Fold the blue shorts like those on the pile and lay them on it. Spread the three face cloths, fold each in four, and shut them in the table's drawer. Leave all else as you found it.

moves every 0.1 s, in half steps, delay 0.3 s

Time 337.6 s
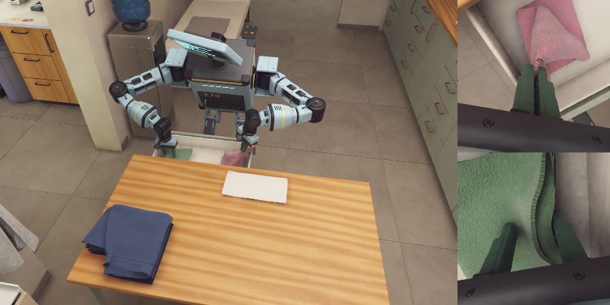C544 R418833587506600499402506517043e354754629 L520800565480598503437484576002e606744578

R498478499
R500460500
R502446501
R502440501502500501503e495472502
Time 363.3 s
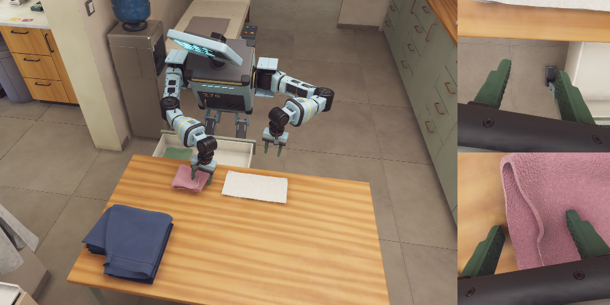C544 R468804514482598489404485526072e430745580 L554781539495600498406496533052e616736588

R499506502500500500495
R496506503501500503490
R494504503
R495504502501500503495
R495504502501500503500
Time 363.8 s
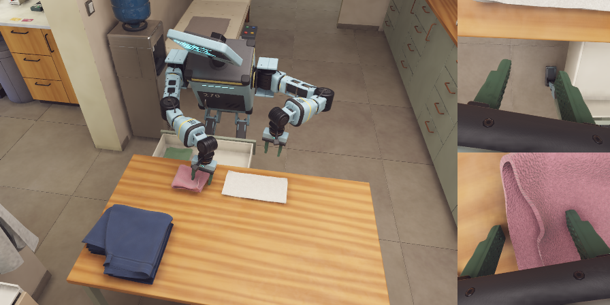C544 R468805515481598489405485526065e430745580 L554781539495600498406496533052e616736588

R495504502501500503495
R492504503503500504500
R493504501503500504496
R493506501503500504500
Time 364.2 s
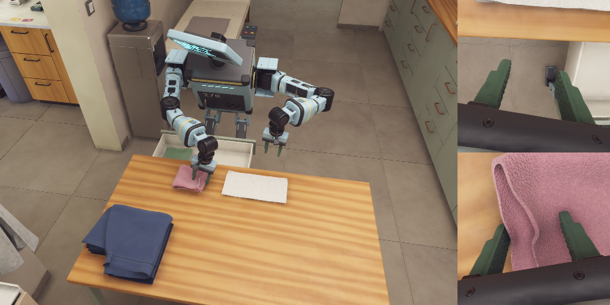C544 R467805515479597489405482526053e430745580 L554781539495600498406496533052e616736588

R495506502502500505494
R492506503502500505500
R492506503502500505495
R489506503502500505500
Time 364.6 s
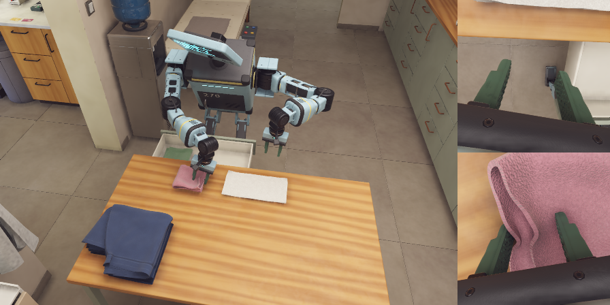C544 R466805515476597491406479525044e431745580 L554781539495600498406496533052e616736588

R492504503502500505495
R490504502
R493504501502500501494
R492504503
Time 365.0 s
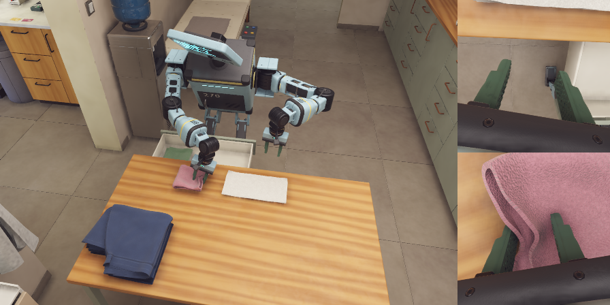C544 R465804516473596491406476525039e432744581 L554781539495600498406496533052e616736588

R493504501500500500495
R491502500
R493502501500500500494
R493504501
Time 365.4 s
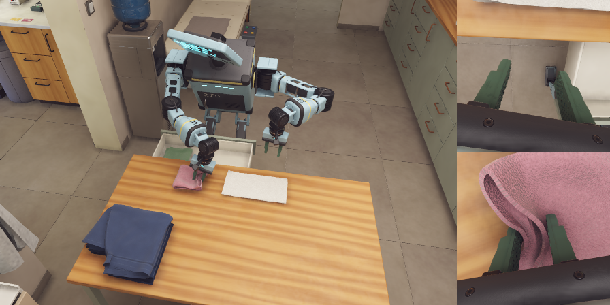C544 R464804516471595492407474525026e432744581 L554781539495600498406496533052e616736588

R493504501501500498490
R490504502
R493504501
R493504501
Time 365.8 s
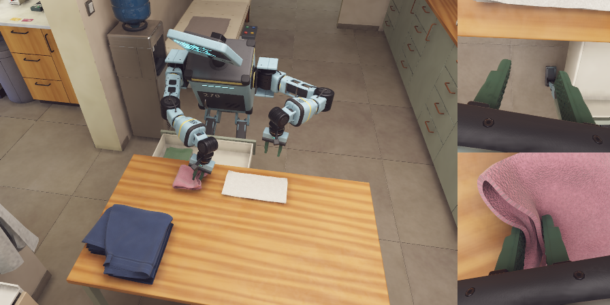C544 R463804516471595491407474525015e430744580 L554781539495600498406496533052e616736588

hold
R496506500500502500508
R498506499500502500490
hold
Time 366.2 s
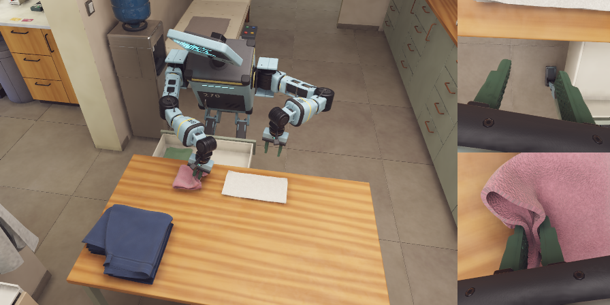C544 R462804517472595491407474525014e428744580 L554781539495600498406496533052e616736588

R499506502500500500494
R499508502500500500495
R498508499500500500495
hold
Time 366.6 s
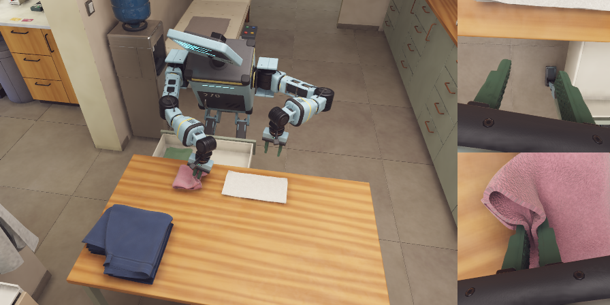C544 R461803517471595491407474526010e428743580 L554781539495600497406496533052e616736588

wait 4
R497500501502500501500
R496488500
R495476502502500501500
R495464504501500503500
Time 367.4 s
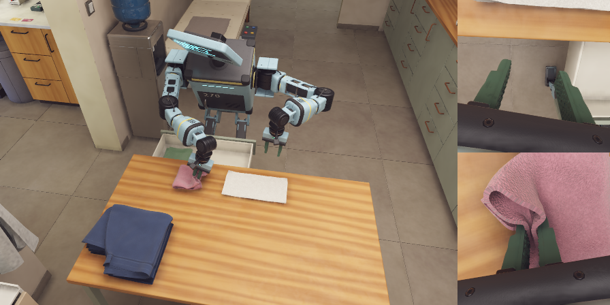C544 R461803517471595491407474525010e428743580 L554781539495600498406496533052e616736588

R495458506500500504500
R492458507502500505500
R492460507
R493460510503500504500
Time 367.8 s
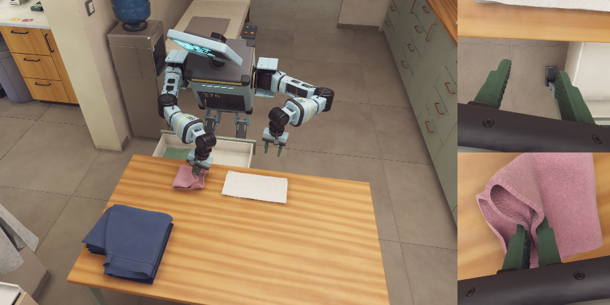C544 R460797517470595492407472525010e427740580 L554781539495600498406496533052e616736588

R491460513503500504500
R491460518503500504500
R490462520503500506500
R490464520
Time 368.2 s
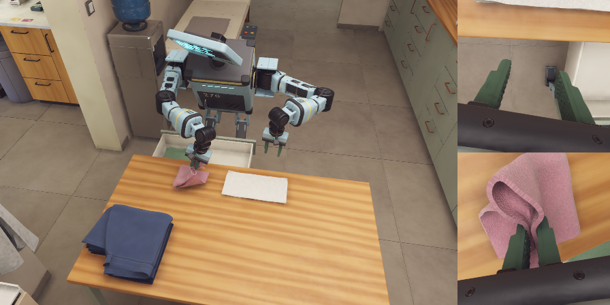C544 R459788519467594493408470524010e426735581 L554781539495600498406496533052e616736588

R494472517503500504500e488474505
R494480512e491476504
R496490507
hold
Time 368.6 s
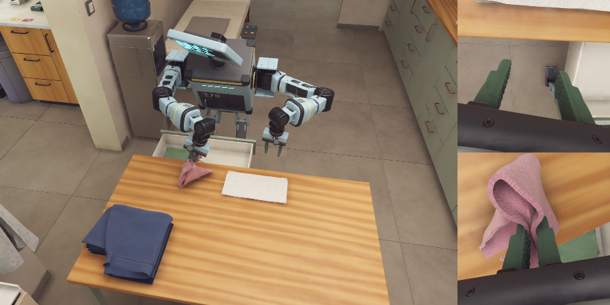C544 R457780523465593494409467524010e422731581 L554781539495600498406496533052e616736588

hold
hold
hold
hold
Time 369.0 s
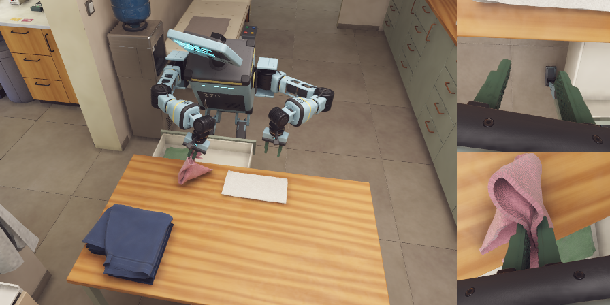C544 R456778525464593495409466523010e421728582 L554781539495600498406496533052e616736588

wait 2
R502508496
R506518489
R506528483498500499500
R508536480496500498500
R507540481497500496500
R509540482497502496500
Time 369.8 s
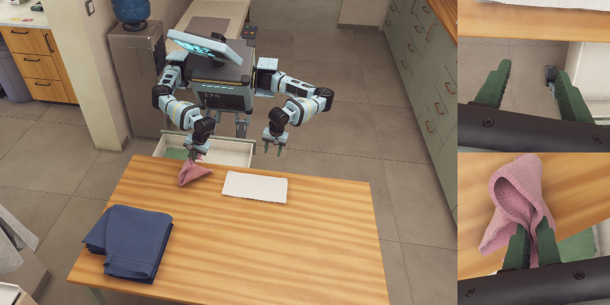C544 R457780524464593495409466523010e422729581 L554781539495600498406496533052e616736588

R510540485
R511544488497500496500
R507548490
R506550492497500496500
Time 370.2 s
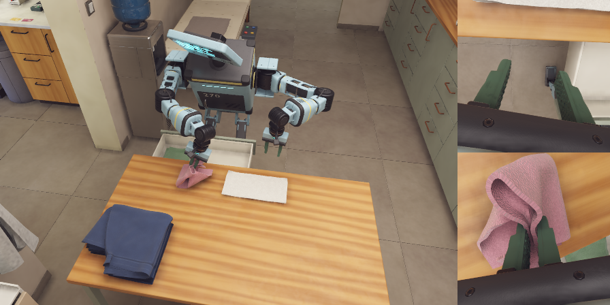C544 R458787520467594494408469524010e426734581 L554781539495600498406496533052e616736588

R508542493498500495500
R510530494498500495510
R511516497498500495504
R513510497498500495509
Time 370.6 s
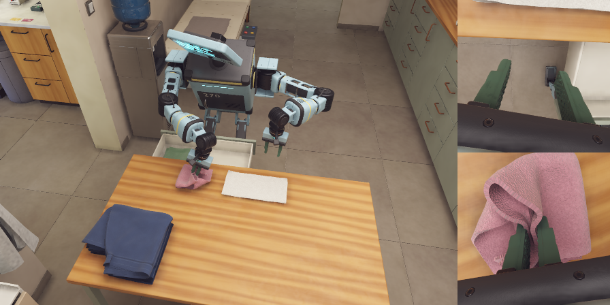C544 R460799517469595492407472525010e428739580 L554781539495600498406496533052e616736588

R513506496498500495500
R513506496498500495515
R513502496498500495500
R513500496498500495512
